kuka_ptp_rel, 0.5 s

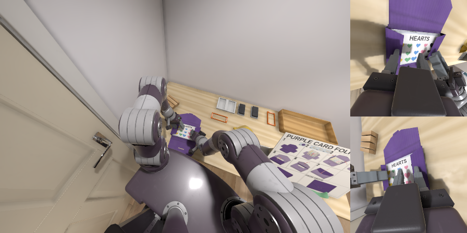R joints -47 16 81 75 1 -38 39, 361 126 826, 51 52 -68, 25 -85 -46, 30. L joints 30 5 82 77 52 35 -61, 340 237 827, 14 -43 -89, 26 -85 46, 50. Torso joints 718. Base. Camera -1 41 1580, 44 30 -84, 56 -83 0

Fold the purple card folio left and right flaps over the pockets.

R: PTP_REL {A1 -0.78, A2 1.53, A3 -0.08, A4 -1.24, A5 0.92, A6 -0.21, A7 -0.18}
R: GRIP(29.6)
L: PTP_REL {A1 -5.51, A2 -2.83, A3 -4.88, A4 7.33, A5 -6.80, A6 -8.08, A7 10.76}
L: GRIP(50.0)
